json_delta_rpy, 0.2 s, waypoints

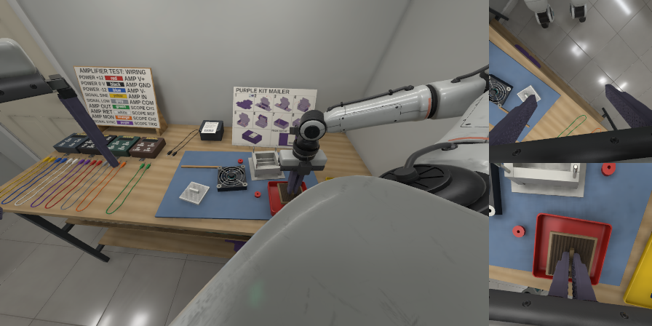R 253 -442 81, 0 0 -100, -72 -69 0, 7. L 441 15 363, 0 0 -100, 0 100 0, 128. Base. Head -47 43. Camera 127 -60 550, 50 -53 -68, -73 -69 0

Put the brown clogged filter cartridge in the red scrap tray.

{"right": {"position": {"x": 0.7, "y": -0.7, "z": -7.0}, "grip": 0.00}}
